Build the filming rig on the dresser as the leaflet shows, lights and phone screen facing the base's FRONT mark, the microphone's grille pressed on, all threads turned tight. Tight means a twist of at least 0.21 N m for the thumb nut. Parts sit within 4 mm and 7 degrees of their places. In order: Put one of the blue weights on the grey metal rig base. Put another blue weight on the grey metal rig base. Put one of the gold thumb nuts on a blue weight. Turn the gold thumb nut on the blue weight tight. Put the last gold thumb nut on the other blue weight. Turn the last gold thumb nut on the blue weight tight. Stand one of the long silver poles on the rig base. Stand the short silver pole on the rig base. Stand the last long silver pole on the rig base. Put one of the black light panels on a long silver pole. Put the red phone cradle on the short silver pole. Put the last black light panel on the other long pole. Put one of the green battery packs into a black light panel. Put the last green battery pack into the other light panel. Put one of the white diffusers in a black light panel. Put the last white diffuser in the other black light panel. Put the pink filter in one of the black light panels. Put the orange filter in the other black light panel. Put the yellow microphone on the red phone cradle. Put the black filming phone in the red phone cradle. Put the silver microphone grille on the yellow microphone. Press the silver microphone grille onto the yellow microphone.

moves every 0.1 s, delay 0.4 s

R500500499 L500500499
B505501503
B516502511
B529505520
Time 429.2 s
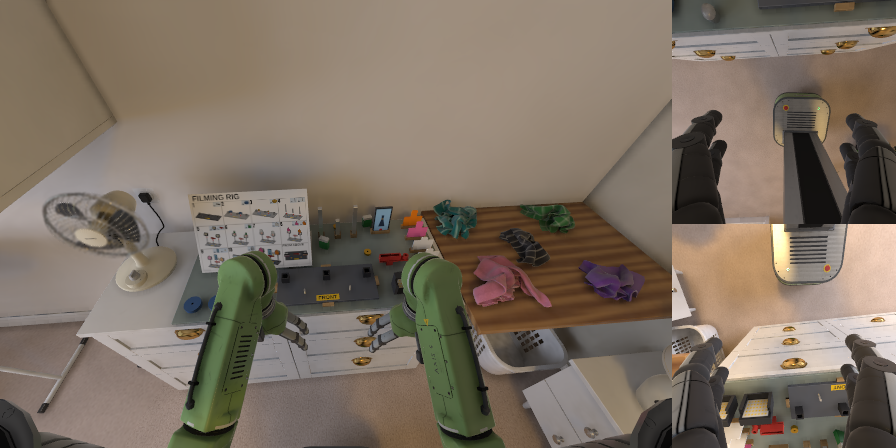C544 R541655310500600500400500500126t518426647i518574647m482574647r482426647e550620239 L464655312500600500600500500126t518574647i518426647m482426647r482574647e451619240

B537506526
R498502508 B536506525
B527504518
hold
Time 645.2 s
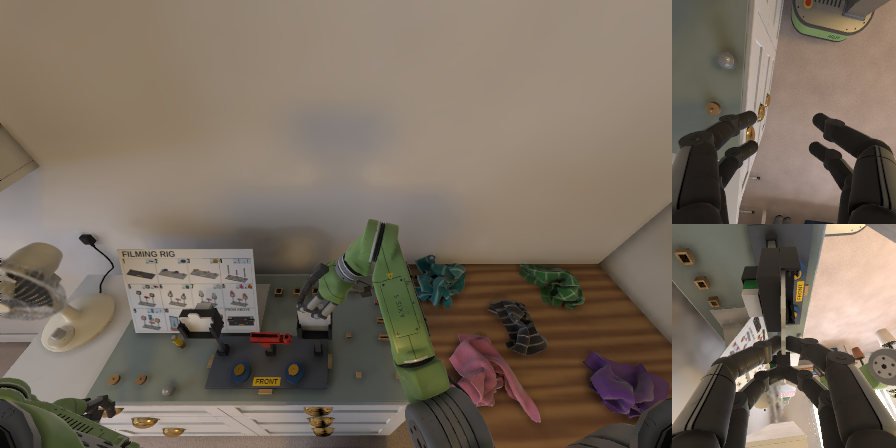C544 R484644325441581493500491400000t519493646i518507646m482504646r482494645e543627263 L364687271501600500516500401059t518538646i518463647m482463647r482537647e433649248

Rt500520489i498471482
Ri498471482
Rt500515492i498477487m500477486r500522487
R502501499t500505498i499492497m500492497r500508497
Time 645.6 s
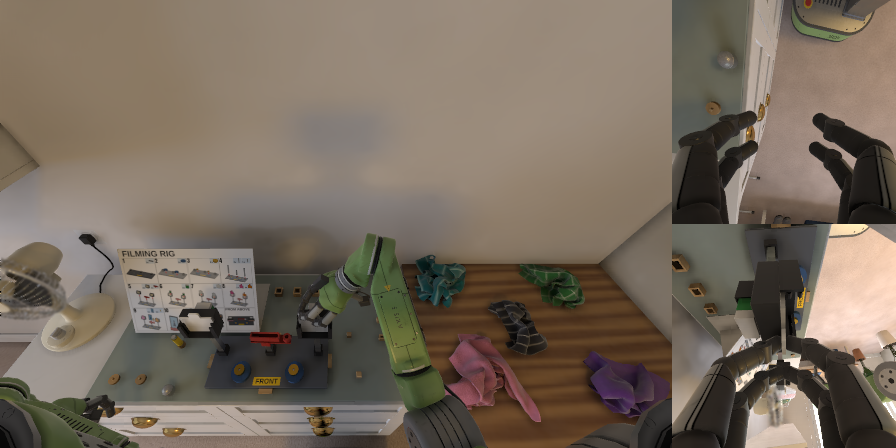C544 R484650325441581493500491400000t519493645i518507646m482504646r482494645e543632263 L364687271501600500516500401059t518538646i518463647m482463647r482537647e433649248

Rt500499500i500501500m500501500r500499500
Ri500501500m500501500r500499500
Rt501498500i500501499m500501499r500499499
R501501499t501497500i500501499m500502499r500498499
Rt500493501i500504500m500507500r500495500
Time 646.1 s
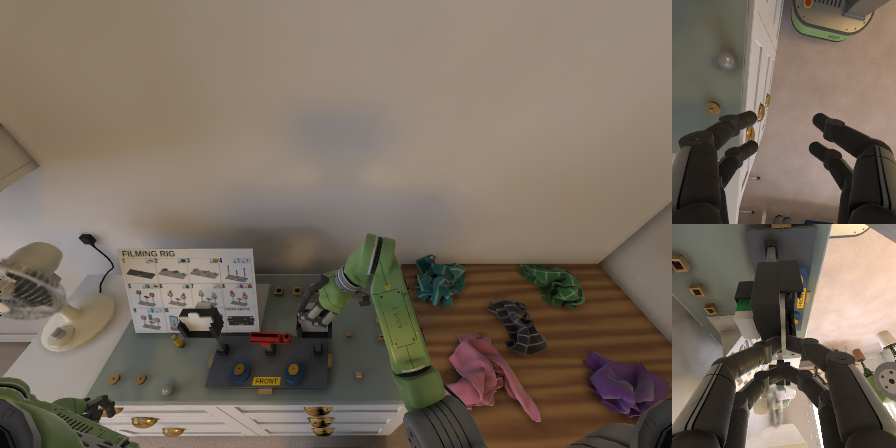C544 R484650325441581493500491400000t518493646i518508646m482505646r482493646e543632263 L364687271501600500516500401059t518538646i518463647m482463647r482537647e433649248

Rt500490501i500506500m500509500r500494500
Rt500489502m500507501r500495501
Rt500490502i500503500r500496501
R502500499t500491503m500502501
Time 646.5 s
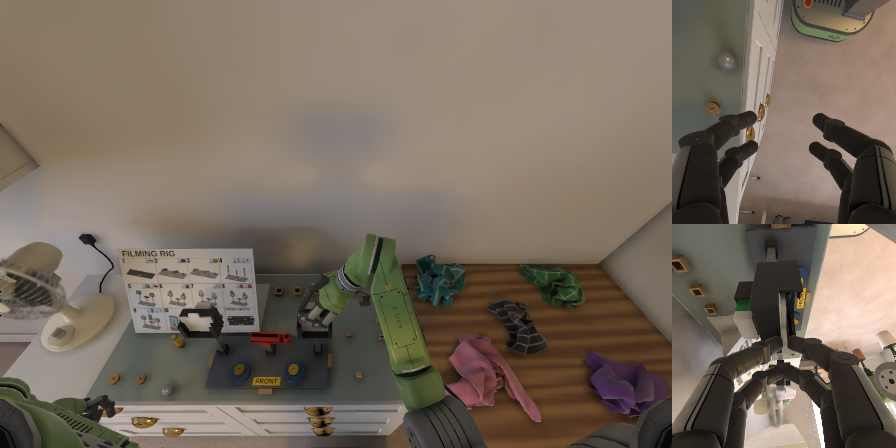C544 R484650325441581493500491400003t519492645i518511646m482507646r482491645e543632263 L364687271501600500516500401059t518538646i518463647m482463647r482537647e433649248

R507493500
R513485501m500501500
R517480502t500502500
R521481503500500499500t500506499
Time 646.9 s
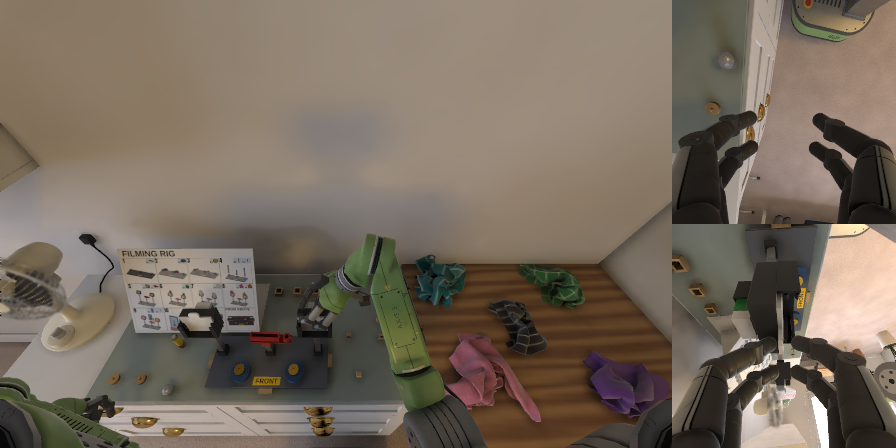C544 R484650325441581493500491400017t518483645i518516646m482515646r482485646e543632263 L364687271501600500516500401059t518538646i518463647m482463647r482537647e433649248

R529490510501500497500
R537500519501500496500
R541510525501499494500
R543517528501499493500
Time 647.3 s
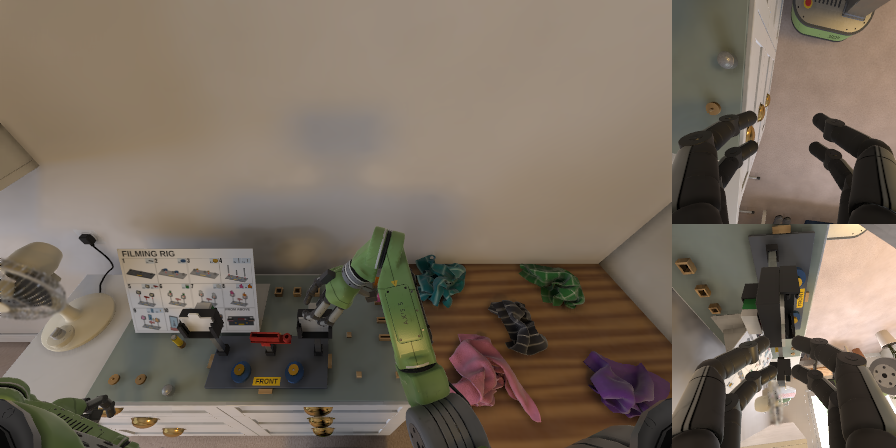C544 R490644325441581493499491400021t518479647i518516646m482516647r482484646e545628264 L364687271501600500516500401059t518538646i518463647m482463647r482537647e433649248

R542522529502500492500
R541524529503500492500
R541525529503500492500
R540525529502500491500
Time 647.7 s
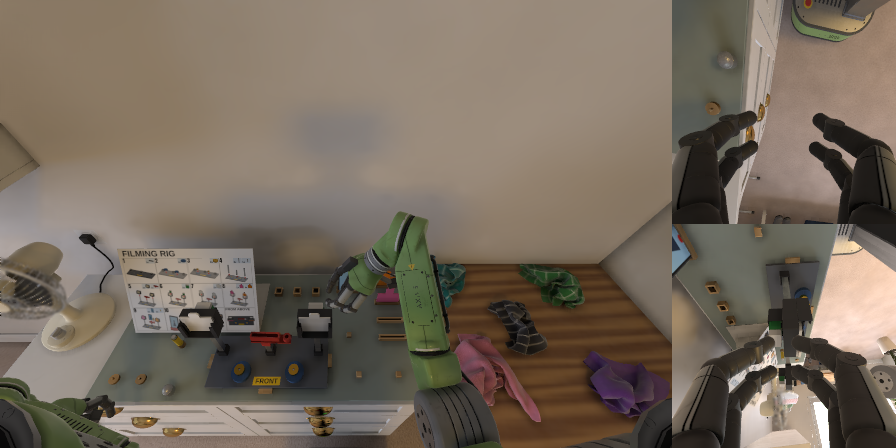C544 R506645335447585494500492400017t518483647i518516646m482516647r482484646e548623270 L364687271501600500516500401059t518538646i518463647m482463647r482537647e433649248

R539526529502500491500
R538528529503500491500
R537530530503500492500
R535530529503500492500
